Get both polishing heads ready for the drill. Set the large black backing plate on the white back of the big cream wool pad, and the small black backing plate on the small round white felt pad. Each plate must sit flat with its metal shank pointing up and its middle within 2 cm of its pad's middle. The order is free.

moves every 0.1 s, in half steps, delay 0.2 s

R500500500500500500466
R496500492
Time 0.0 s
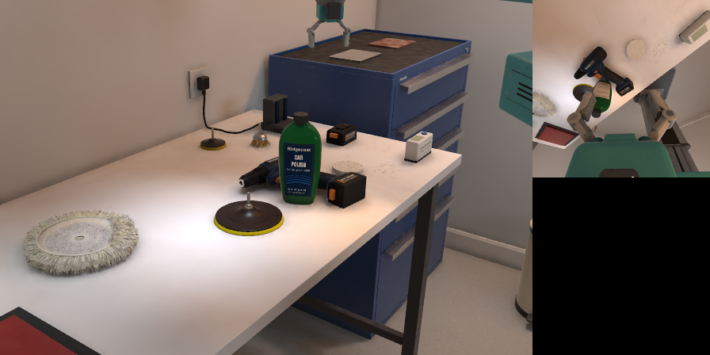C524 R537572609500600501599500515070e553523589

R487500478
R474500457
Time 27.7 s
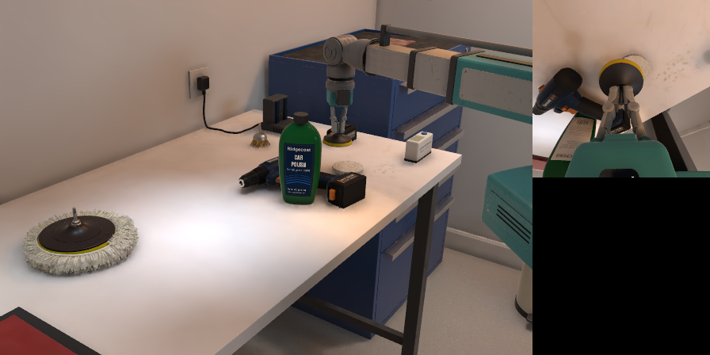C524 R549623608500600500599500515005e565574587

hold
hold
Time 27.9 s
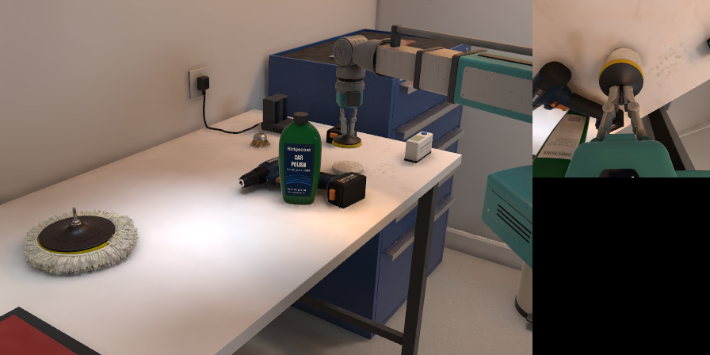C524 R552622606500600500599500515005e567574586

hold
R500502500
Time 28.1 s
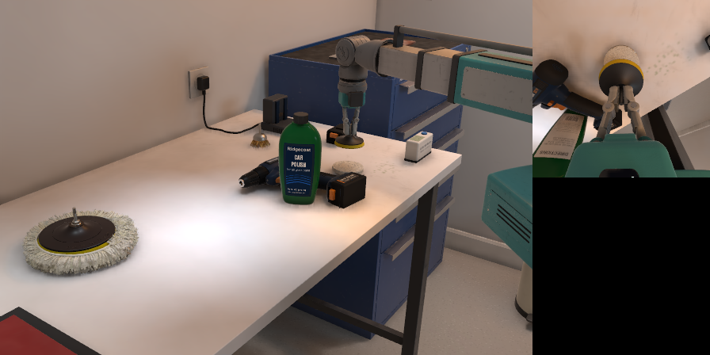C524 R552622606500600500599500515005e567574586

R500510500e498512502
R500526500e500526502
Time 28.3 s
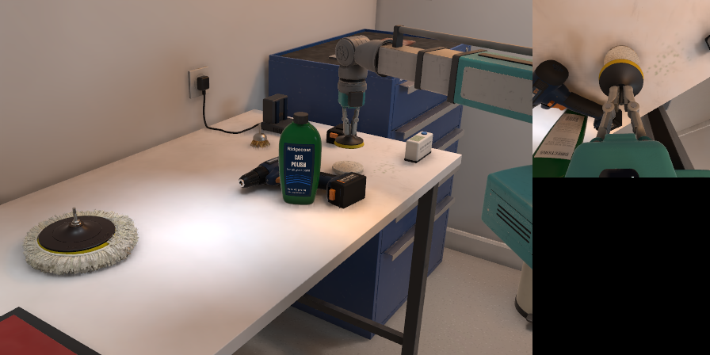C524 R552622606500600500599500515005e567574586

R500542500e498538502
R500552500e500546502
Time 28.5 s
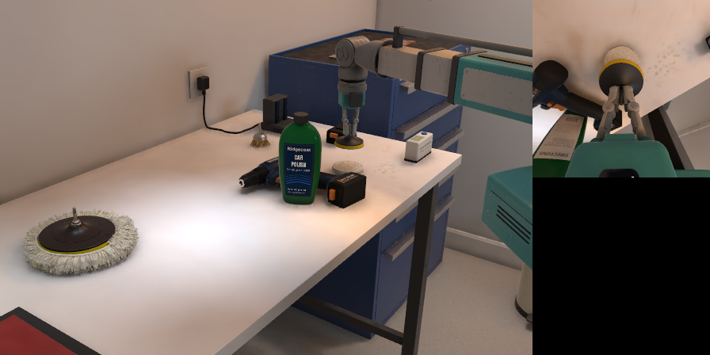C524 R552624606500600500599500515005e567576586

R500554500e498546502
R500552500e498544502
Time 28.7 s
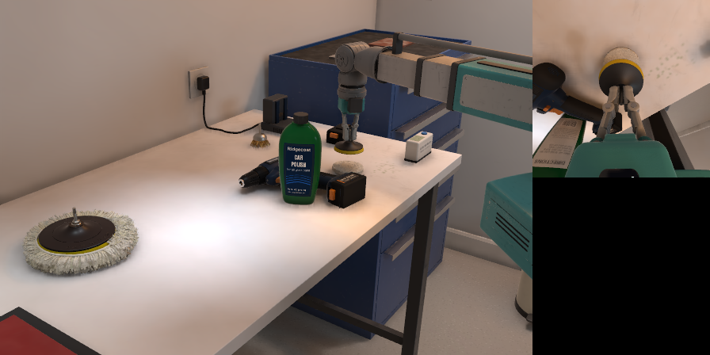C524 R552629606500600500599500515005e567581586

R500542500e498544502
R500526500e498526502
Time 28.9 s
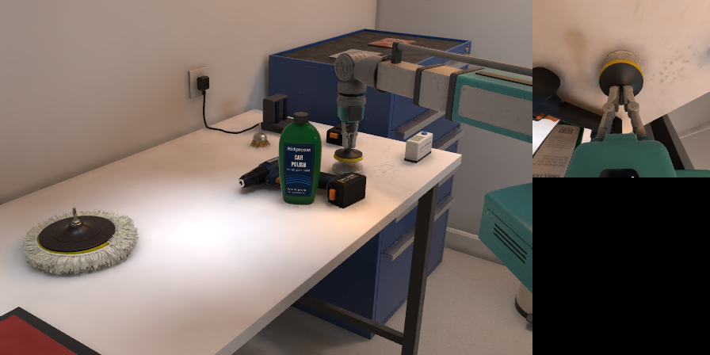C524 R552634606500600500599500515005e567586586

hold
hold
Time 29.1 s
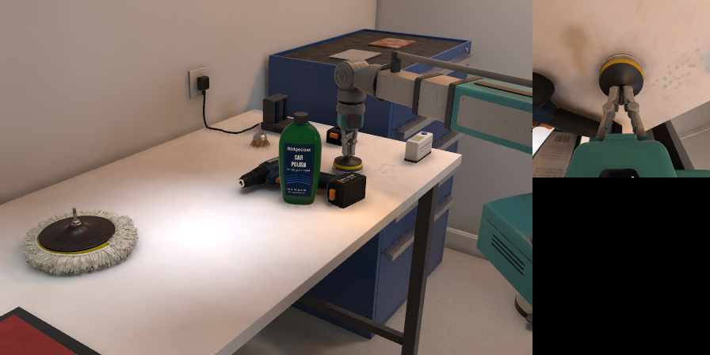C524 R552638606500600500599500515005e567590586

hold
hold
